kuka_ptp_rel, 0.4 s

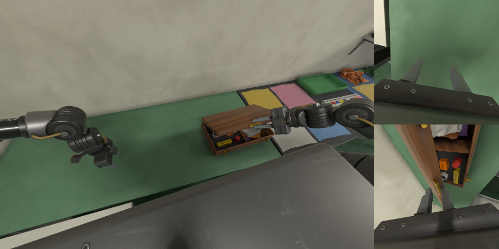R joints 120 113 -128 127 -49 8 5, 348 -441 217, 50 51 -70, -81 1 -58, 20. L joints 89 37 -114 122 -69 -13 82, 408 251 120, 0 0 -100, 100 -1 0, 62. Torso joints 825. Base. Camera 118 -21 710, 54 -17 -83, -29 -96 0

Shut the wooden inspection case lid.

R: PTP_REL {A1 0.78, A2 8.99, A3 -7.64, A4 -2.03, A5 7.09, A6 0.69, A7 -15.74}
R: GRIP(19.9)
L: PTP_REL {A1 0.06, A2 0.01, A3 0.03, A4 0.02, A5 -0.04, A6 0.08, A7 0.01}
